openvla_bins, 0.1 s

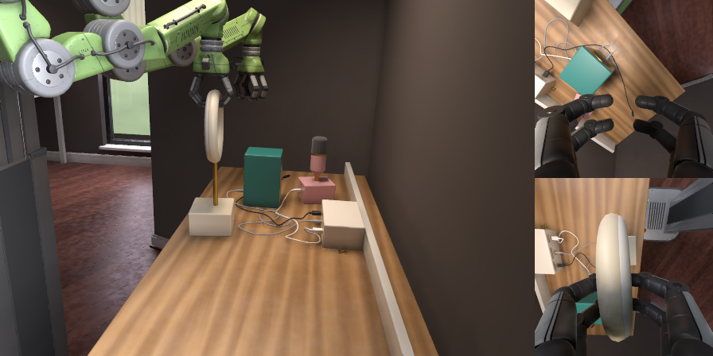R -151 -186 1173, -4 95 31, -100 -5 1, 0, tips 19 -10 130, 18 3 129, -18 5 130, -18 -7 130. L -60 -265 1493, -4 95 30, -61 -26 75, 26, tips 18 21 130, 18 -21 130, -18 -21 130, -18 21 130. Base. Camera 1292, 4 -95 -30

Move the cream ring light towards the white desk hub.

128 128 128 128 128 128 127 128 125 128 128 130 128 128 130 128 128 126 128 128 128 128 128 128 128 55 128 128 128 128 128 128 128 128 128 128 128 128 128 128 128
